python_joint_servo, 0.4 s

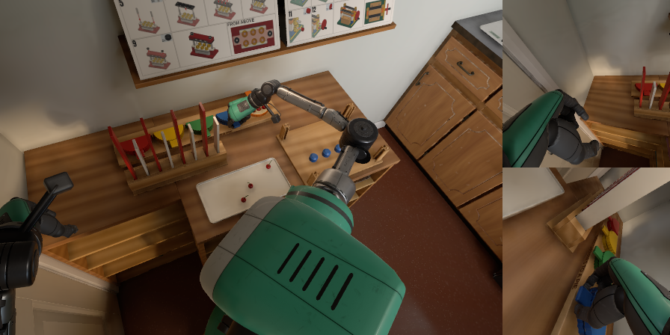R joints 91 99 -79 96 120 -58 -72, 482 -497 47, 23 -16 -96, 57 82 0, 14, tips 15 26 125, 15 67 125, 7 44 64, -10 42 58, -22 42 52. L joints 132 44 -64 94 93 -99 60, 498 126 402, 0 -29 -96, -100 0 0, 23, tips 14 -20 124, 15 -73 125, 6 -43 74, -10 -40 66, -22 -39 59. Torso joints 154. Base. Camera 151 129 923, 18 -48 -86, -87 -49 9
right.servo_j([1.593, 1.731, -1.383, 1.678, 2.087, -1.006, -1.256])
right.gripper.move(0.014)
right.move_thumb(0.015, 0.026, 0.125)
right.move_index(0.015, 0.067, 0.125)
right.move_middle(0.007, 0.044, 0.064)
right.move_ring(-0.010, 0.042, 0.058)
right.move_little(-0.022, 0.042, 0.052)
left.servo_j([2.307, 0.773, -1.121, 1.645, 1.620, -1.727, 1.045])
left.gripper.move(0.023)
left.move_thumb(0.014, -0.020, 0.124)
left.move_index(0.015, -0.073, 0.125)
left.move_middle(0.006, -0.043, 0.074)
left.move_ring(-0.010, -0.040, 0.066)
left.move_little(-0.022, -0.039, 0.059)
torso.move(0.154)
base.move(0.000, 0.000, 0.000)

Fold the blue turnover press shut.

right.servo_j([1.602, 1.731, -1.363, 1.676, 2.080, -1.031, -1.242])
right.gripper.move(0.020)
right.move_thumb(0.015, 0.021, 0.125)
right.move_index(0.015, 0.072, 0.125)
right.move_middle(0.007, 0.044, 0.065)
right.move_ring(-0.011, 0.042, 0.058)
right.move_little(-0.021, 0.041, 0.053)
left.move_thumb(0.015, -0.020, 0.124)
left.move_ring(-0.010, -0.040, 0.065)
left.move_little(-0.021, -0.039, 0.059)
